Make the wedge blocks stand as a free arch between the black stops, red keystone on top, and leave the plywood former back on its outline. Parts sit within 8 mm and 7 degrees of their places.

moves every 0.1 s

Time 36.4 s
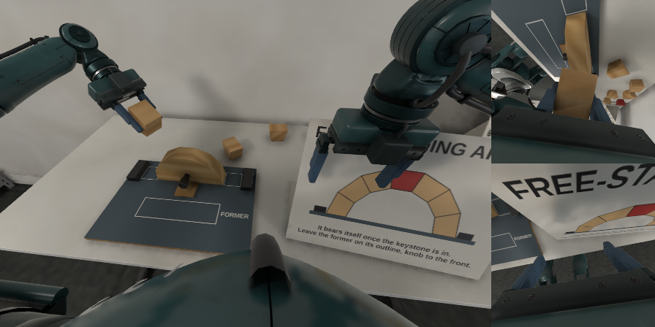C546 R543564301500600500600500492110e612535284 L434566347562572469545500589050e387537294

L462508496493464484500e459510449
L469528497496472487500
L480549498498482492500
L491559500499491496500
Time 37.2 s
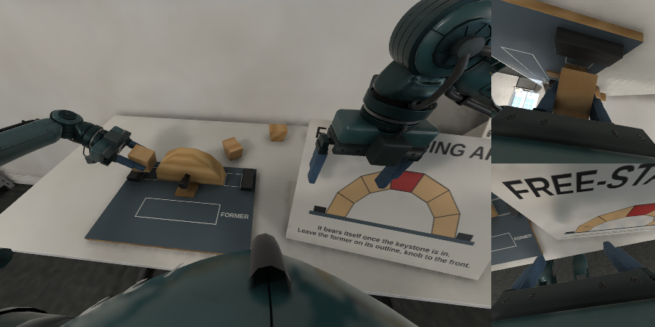C546 R543564301500600500600500492110e612535284 L423600346581558492509501600050e375549277

L500504500
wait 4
L500500500
hold
hold
L504507500501501500500
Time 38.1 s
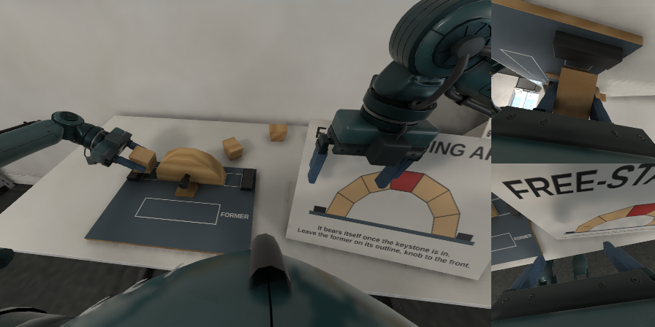C546 R543564301500600500600500492110e612535284 L423600346581558493509500600050e375550277

L507514500501502499500
L507514500
L504511500e503502506
L502509500
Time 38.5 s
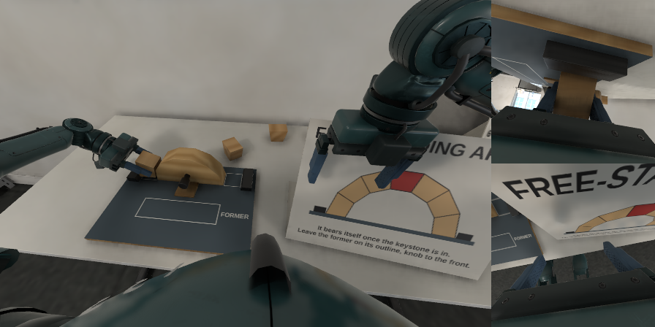C546 R543564301500600500600500492110e612535284 L426606346582557491511500599050e377552279

L500507500
L500504500
hold
hold
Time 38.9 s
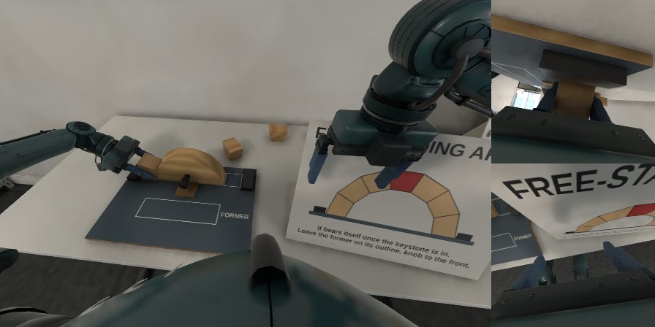C546 R543564301500600500600500492110e612535284 L426608346581557492510500599050e377552280

hold
hold
L500500500500500500522
hold
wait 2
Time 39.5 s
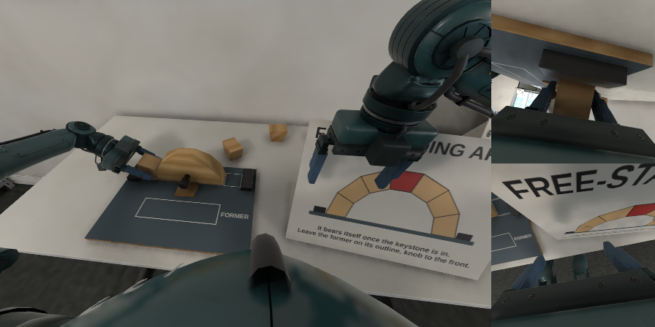C546 R543564301500600500600500492110e612535284 L426608346581557492510499599067e377552280

hold
hold
L494495500
L484486501
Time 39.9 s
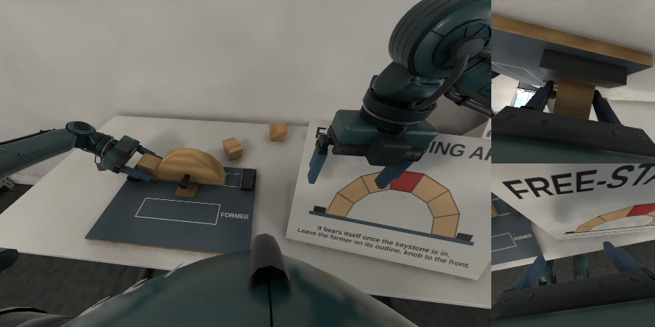C546 R543564301500600500600500492110e612535284 L425607346581557492511500599072e377552280

L476479503500501501507
L473476505500502502500
L479474508501509507500
L489473513503520514500
